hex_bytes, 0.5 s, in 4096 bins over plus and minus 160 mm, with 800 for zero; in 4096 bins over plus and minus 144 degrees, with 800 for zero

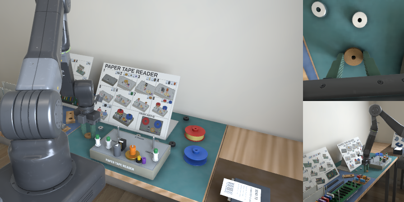R -265 633 949, 0 100 0, 91 0 -42, 39. Base. Camera 1389, 2 43 90, 100 -4 0

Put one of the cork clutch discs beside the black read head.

7F58045BB800800800BCF800800800
